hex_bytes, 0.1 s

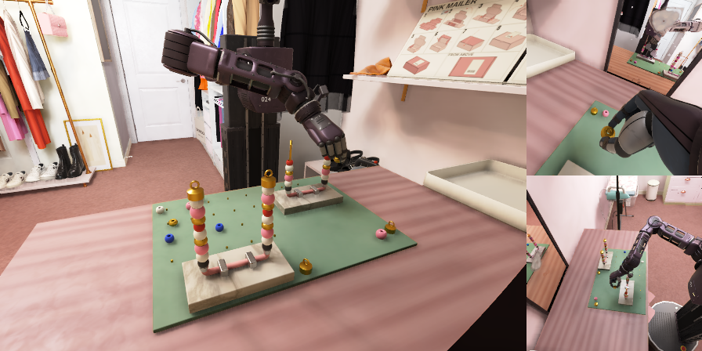R 184 208 579, 39 91 16, 39 -1 -92, 9, tips 13 23 105, 13 52 106, 6 37 56, -8 35 50, -18 34 45. Base. Camera 370, 0 41 91, 100 -1 0

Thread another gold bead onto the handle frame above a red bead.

8747447727CB80386FFFF80080D7F58008008008018007E88008047F2800800800800800800
